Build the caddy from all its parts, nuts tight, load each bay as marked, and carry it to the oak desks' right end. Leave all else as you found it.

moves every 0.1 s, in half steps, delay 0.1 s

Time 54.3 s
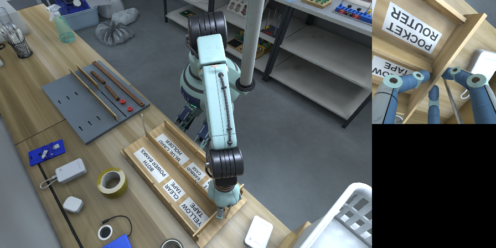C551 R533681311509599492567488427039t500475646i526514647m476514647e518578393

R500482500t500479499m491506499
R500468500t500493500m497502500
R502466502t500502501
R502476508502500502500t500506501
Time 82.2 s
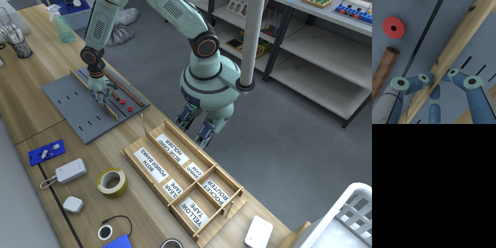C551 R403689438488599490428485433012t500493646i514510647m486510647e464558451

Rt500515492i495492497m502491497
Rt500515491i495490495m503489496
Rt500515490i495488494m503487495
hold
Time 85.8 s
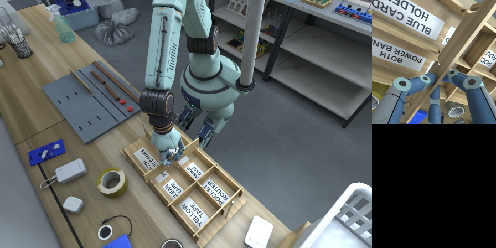C551 R491670349510599489565485425010t500494646i513510647m486509647e499552422

hold
R500500500
hold
R498500500500498500500
R498504500500496502500
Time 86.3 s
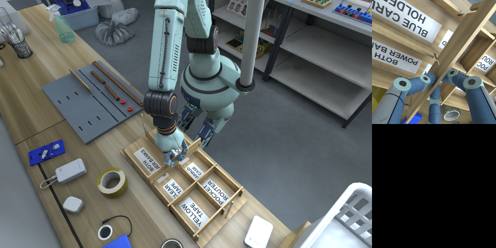C551 R492671349510599489566485426010t500494646i513510647m486509647e500552421

R498508498500496506500
R500510498
R500512498
R500514500
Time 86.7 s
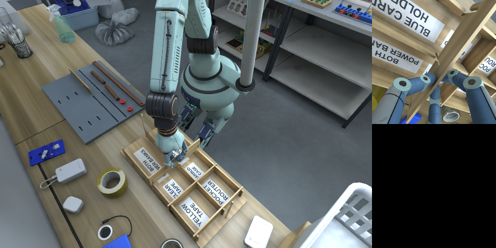C551 R492673349508599489568487428010t500494646i513510647m486509647e500553420

R500514500
R500514500
R500516500
R500516500
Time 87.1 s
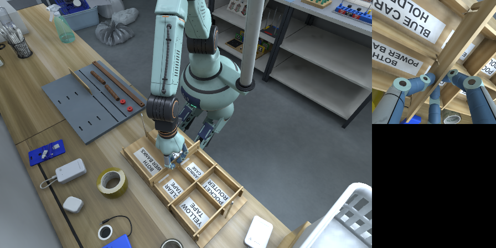C551 R492676349508599489568487428010t500494646i513510647m486509647e499554419

R500516500
R500512500
R500510500
R500510500
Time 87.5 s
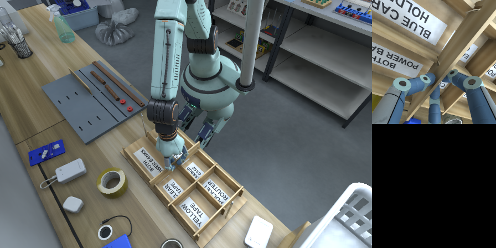C551 R492679349508599489568487428010t500494646i513510646m486509647e499556417

R500510500
R500510500
R500510500
hold
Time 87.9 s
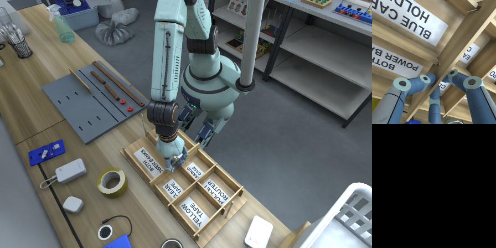C551 R492681349508599489568487428010t500494646i513510646m486509647e499556416

hold
hold
Rt500501499i500498500m500499500
Ri500499500
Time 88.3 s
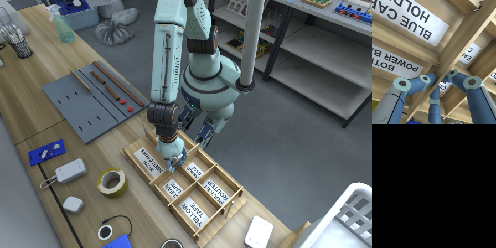C551 R492681349508599489568487428010t500494646i513510647m486509647e499557416

R500500498t500499500i501500500m499500500
Rt500498500i503501500m497501500
Rt500496500i505502500m495502500
Rt500479499i516507499m485507499
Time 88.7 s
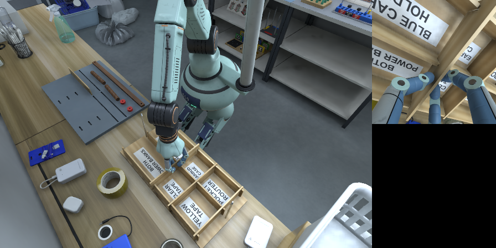C551 R492681349508599489568487428016t500490646i515511647m484511647e499557416

Rt500469499i524512499m477512499
Rt500471500i520510500
Ri511505500m489506500
Rt500494501
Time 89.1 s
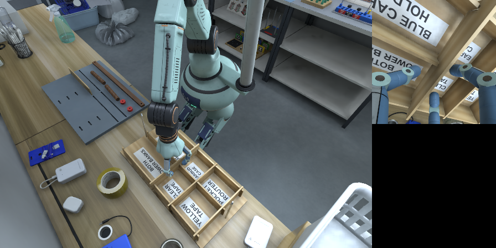C551 R492681349508599489568487428066t500460646i536521647m464521647e499557416

hold
R502500500
R502498498
R502494498
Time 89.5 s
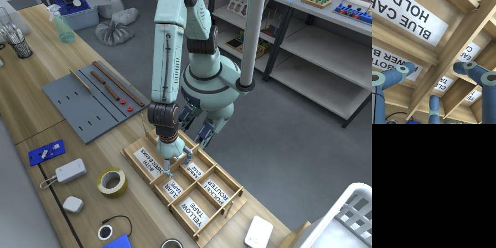C551 R492681349508599489568487428070t500457647i537521647m462522647e499557416

R500488500
R500474500
R500464502502500500500
R504468508504500502500
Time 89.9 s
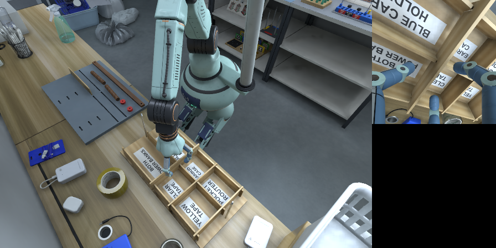C551 R492676349508599490568487427070t500457647i537521647m462522647e499554419

R508478516504500504500
R510490522506502506500
R512494524508502506500
R512498526508500506500
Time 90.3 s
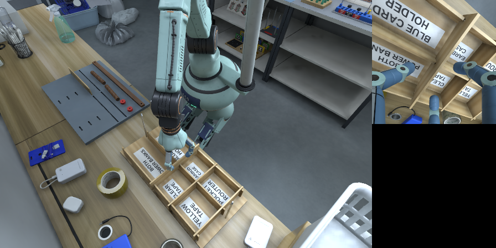C551 R494673353504600494567493426070t500457647i537521647m462522647e502552422

R512502526508500506500
R510506526508502504500
R508508522508502504500
R506506514
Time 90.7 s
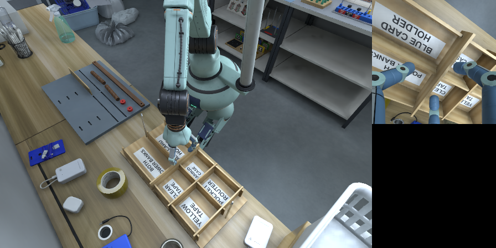C551 R496674359500600499567500426070t500457647i537521647m462522647e503551422

hold
R500500500
hold
hold
R500504500
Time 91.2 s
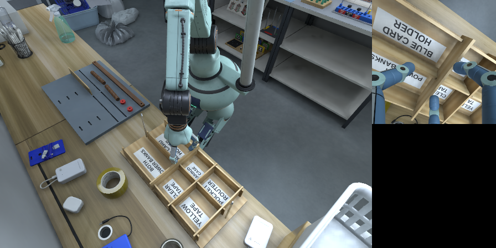C551 R497674359500600500567500426070t500457647i537521647m462522647e503551422

R500510500
R500512500
R500512500
R500512500
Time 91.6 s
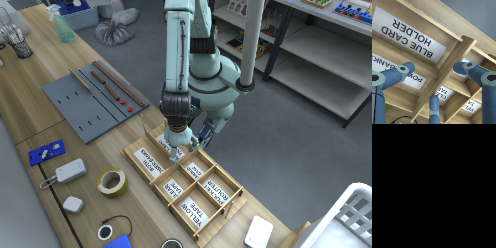C551 R497676359500600500567500426071t500457647i538521647m462522647e503552421

R500512500
R500510500
R500510500
R500510498
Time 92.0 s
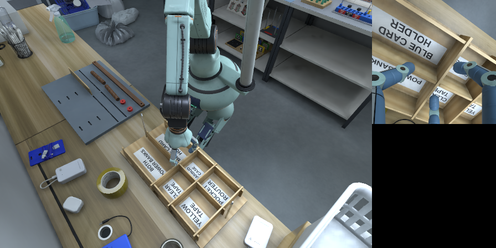C551 R497678359500600500567500426071t500457647i538521646m462522647e503553420

R500512498
R500512500
R500512502
R500510500
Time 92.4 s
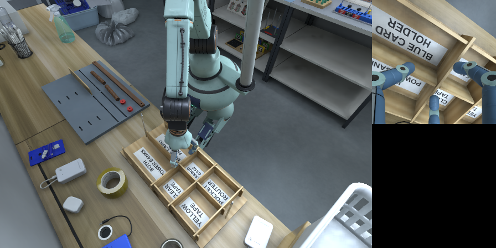C551 R497681359500600500567500426071t500457647i538521646m462522647e502554418

R500510500
hold
R500506500
hold
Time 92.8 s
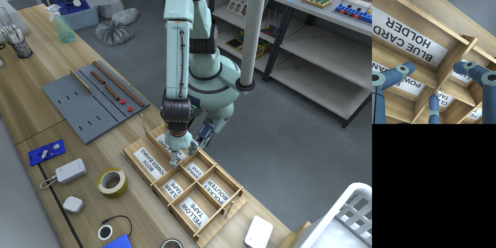C551 R497682359500600500567500426070t500457647i538521646m463522646e502554418

Ri499501501
R500504500t500506500i495498501m505497501
R500488500t500512500i490495501m510494501
R494472500502502500500t500513500i489495500m511494500
R470464500500508500500t500508500i489494500m511494500
R440468500498516500500t500506500i495497500m506497500
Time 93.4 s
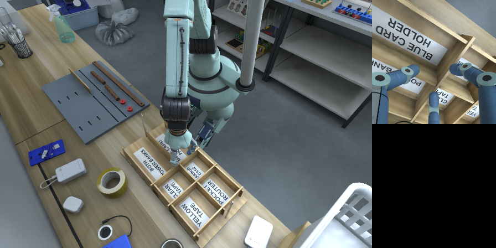C551 R496678359500600500566500425049t500469647i529517647m471516647e502552421

R414478502498522500500t500501500i498499500m501499500
R400486507498526498500t500509497i491495496m509495496
R396492523496526498500t500501500i498499500m501499500
R398496539496524500500
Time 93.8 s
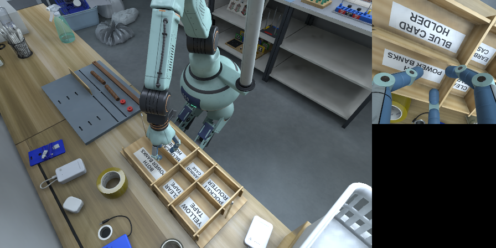C551 R477673360501600498552498415034t500475646i522513645m479512646e495552424

R404498553498524500500
R410498561498522500500m499501500
R410500565498520500500
R410500565498520500500
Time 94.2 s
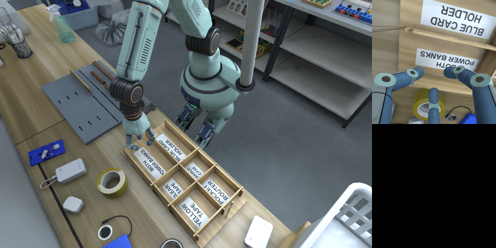C551 R456673372502600495537495407037t500473647i523513647m477513647e488551430

R412500565498520500500
R410500565498522500500
R410500565500522500500
R410500565500520498500
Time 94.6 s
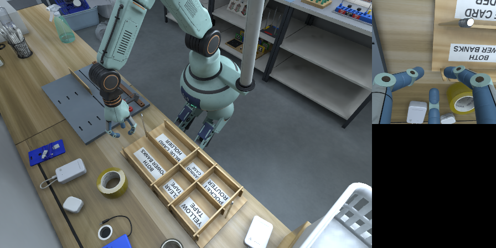C551 R436673385502600493522493403037t500473647i523513647m477513646e481552435

R412500567498520498500
R412500571498522500500
R414500570498522500500
R416500570498520500500
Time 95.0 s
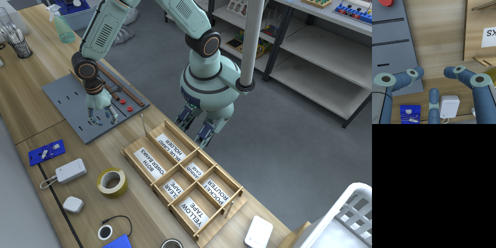C551 R417673400502600491506491401037t500473647i523513647m477514646e473555440

R418500572498520500500
R420500576498522500500
R422500576500522500500
R422500578500522500500
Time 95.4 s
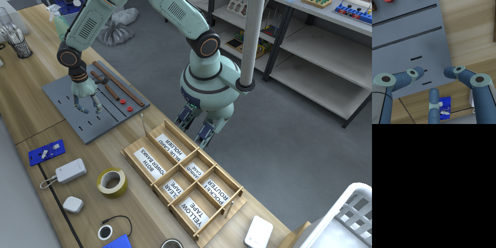C551 R400673416502599489491489401037t500473647i523513647m477514646e464559446

R424502580498522500500
R426502582498522500500
R426500582498522500500
R428500582498522500500
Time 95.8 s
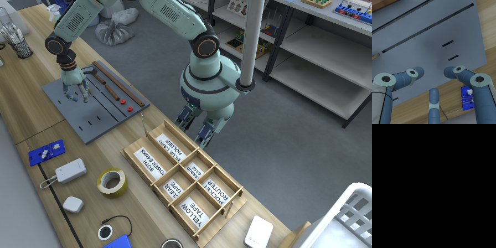C551 R381673436501599487473488405037t500473647i523513647m477514646e455565453

R430500584498524498500
R430500586498524498500
R430500586498522500500
R435502588498524500500
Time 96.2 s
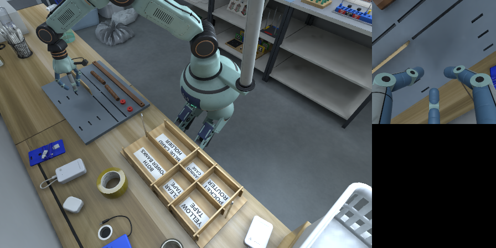C551 R366673454500599485456487411037t500473647i523513647m477514646e446575462

R449508592498528500500
R465516596498530500500
R485518592498530500500
R500520580498530498500
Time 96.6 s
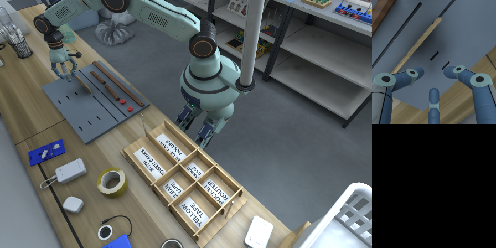C551 R358676474498599484438486423037t500473647i523513647m477514646e440583473

R508518562498524498500
R510514542498518500500
R508508522
hold
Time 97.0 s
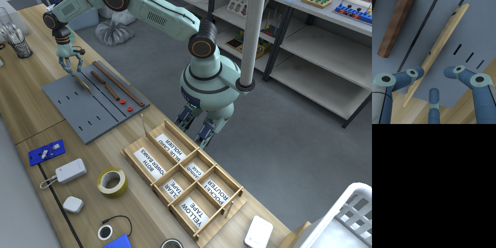C551 R359679484496598482428485432037t500473647i523513647m477514646e441582478

hold
hold
R500514500
R500528500
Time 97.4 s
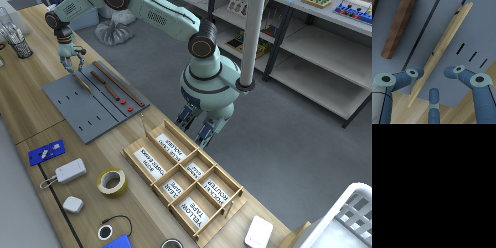C551 R359680484496598483428485432037t500473647i523513647m477514646e440583478

R500536498
R500534498
R504532502
R504526504
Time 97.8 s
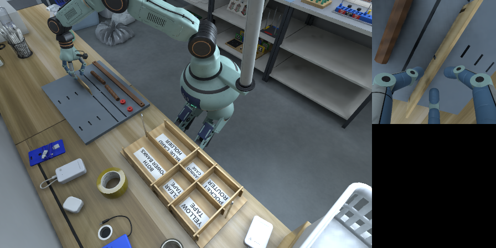C551 R360686484496598483428485432037t500473647i523513647m477514646e439586478

R502514502500502500500
hold
R500500500
hold
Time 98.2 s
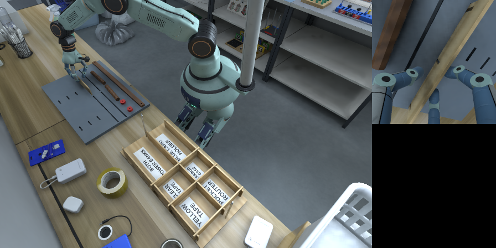C551 R360689485496598483428485433037t500473647i523513647m477514646e438587478

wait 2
Rt500515500i490494500m510494500
hold
Rt500517499
Rt500512497
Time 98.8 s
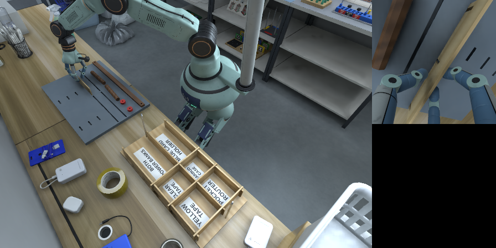C551 R360689485496598483428485433015t500488647i515509647m485509647e438587478

hold
Rt500510496i498498499
Rt500513494i497496498m502497499
Rt500516492i497495497m503495499
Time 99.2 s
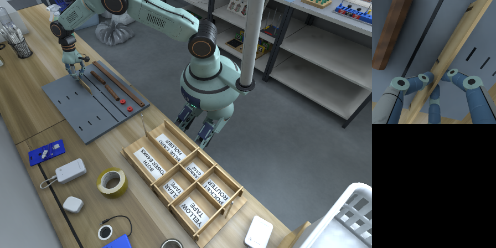C551 R360689485496598483428485433011t500493646i514510647m486510647e438587478

Rt500516490i496492496m503492498
Ri496489495m503489497
Ri496486495m503486496
hold
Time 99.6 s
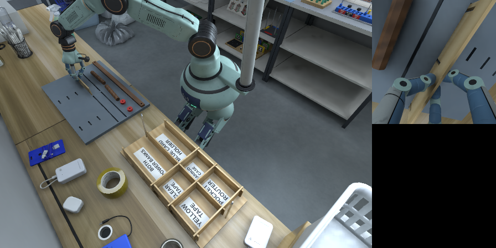C551 R360689485496598483428485433010t500495645i513511647m486510647e438587478

R500496500
R500482500
R502466500
R506452496500498500500
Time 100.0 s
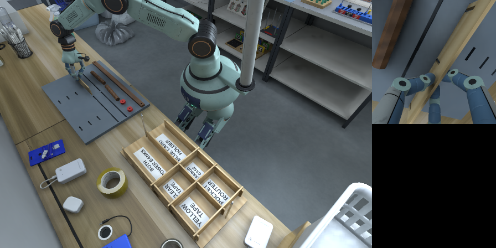C551 R360686485496598483428485433010t500494646i514510646m486509647e439585478

R512448488500494500500
R528446470500484500500
R544446452500478498500
R558442442500472498500
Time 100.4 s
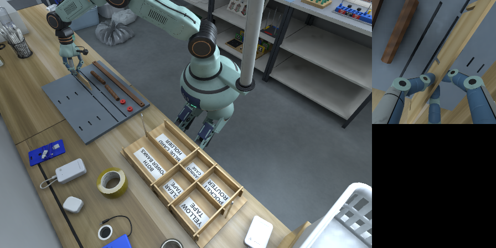C551 R364675480497598482433485427010t500494646i514510646m486509647e445575474

R562440436500470500500
R564438434500468500500
R564438434500468498500
R564438434500468498500
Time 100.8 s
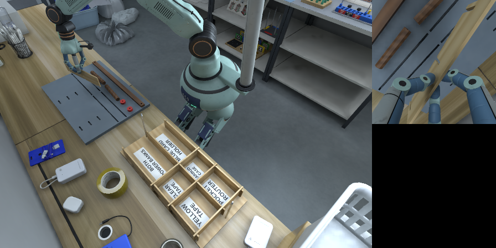C551 R378662466501598483451485414010t500494646i514510646m486509647e457561466

R564438434500468498500
R564438434500468498500
R564438434500468498500
R564440434500470498500
